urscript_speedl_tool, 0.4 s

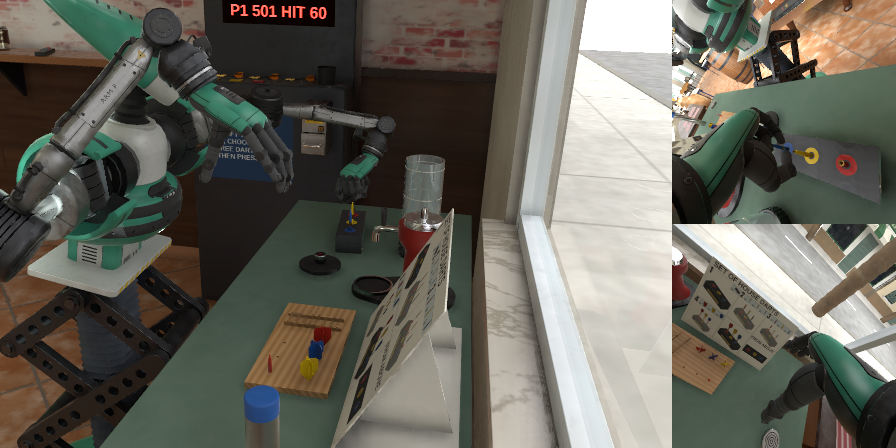R -124 263 857, 0 100 0, 99 0 -16, 96, tips 15 -12 123, 21 106 124, 4 106 125, -13 107 122, -28 104 102. L 59 557 1602, 5 100 -8, 82 0 57, 5, tips 19 -32 106, 18 -61 108, 6 -44 64, -10 -41 57, -22 -41 52. Base. Camera 669, 1 36 93, 100 -2 0

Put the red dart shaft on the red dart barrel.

speedl(in_tool([0.000, 0.000, 0.000, 0.00, 0.00, 0.00]), a=5) # right
rq_move(0) # right
set_thumb([0.000, 0.000, 0.000]) # right
set_index([0.000, 0.000, 0.000]) # right
set_middle([0.000, 0.000, 0.000]) # right
set_ring([0.000, 0.000, 0.000]) # right
set_little([0.000, 0.000, 0.000]) # right
speedl(in_tool([-0.162, -0.183, -0.021, -0.09, 0.00, -0.81]), a=5) # left
rq_move(242) # left
set_thumb([-0.003, -0.001, -0.001]) # left
set_index([0.000, 0.000, 0.000]) # left
set_middle([0.000, 0.002, 0.014]) # left
set_ring([0.000, 0.003, 0.010]) # left
set_little([-0.001, 0.002, 0.010]) # left
set_base([0.000, 0.000, 0.000])
